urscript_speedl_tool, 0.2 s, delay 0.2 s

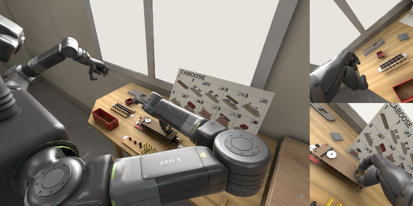R 36 510 540, 0 100 0, 57 0 82, 9, tips 16 34 124, 24 57 125, 6 59 125, -10 42 56, -22 42 51. L -320 388 825, 0 100 0, -65 0 -76, 23, tips 17 -20 106, 17 -74 107, 6 -44 74, -10 -40 66, -21 -39 59. Base. Camera 586, -2 56 82, 100 3 0

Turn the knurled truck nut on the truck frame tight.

speedl(in_tool([0.000, -0.001, 0.002, 0.02, -0.01, 1.98]), a=5) # right
rq_move(255) # right
set_thumb([-0.001, -0.015, 0.005]) # right
set_index([0.000, 0.000, 0.000]) # right
set_middle([0.001, 0.010, 0.005]) # right
set_ring([0.000, 0.000, 0.000]) # right
set_little([0.000, 0.000, 0.000]) # right
speedl(in_tool([-0.002, -0.001, 0.001, 0.00, 0.00, 0.00]), a=5) # left
rq_move(192) # left
set_thumb([0.000, 0.000, 0.000]) # left
set_index([0.000, 0.000, 0.000]) # left
set_middle([0.000, 0.000, 0.000]) # left
set_ring([0.000, 0.000, 0.000]) # left
set_little([0.000, 0.000, 0.000]) # left
set_base([0.000, 0.000, 0.00])
